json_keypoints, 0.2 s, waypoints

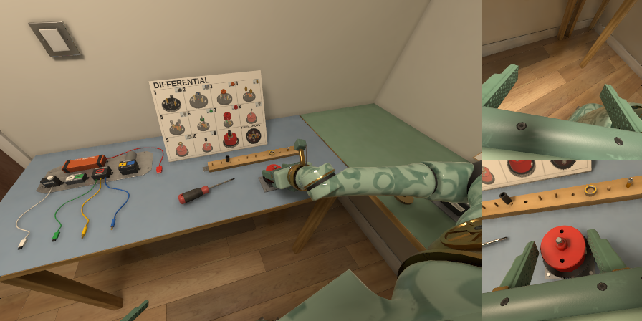R 471 -321 871, 79 -4 -62, -7 -100 -1, 66. L 290 134 698, 45 -73 -52, -82 -57 9, 110. Base. Camera 160 -37 1323, 63 -32 -71, -45 -89 0
{"right": {"points": [376.3, -316.2, 944.8, 473.4, -278.5, 871.3, 467.6, -364.5, 870.1]}, "left": {"points": [236.0, 221.6, 759.9, 237.2, 97.3, 703.7, 343.4, 171.4, 692.3]}, "base": [0.0, 0.0, 0.000]}

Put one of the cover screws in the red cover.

{"right": {"points": [385.9, -317.5, 969.9, 479.5, -282.8, 890.6, 469.0, -368.4, 887.7]}, "left": {"points": [235.9, 221.6, 759.9, 237.1, 97.3, 703.7, 343.4, 171.4, 692.4]}, "base": [0.2, 0.1, 0.000]}
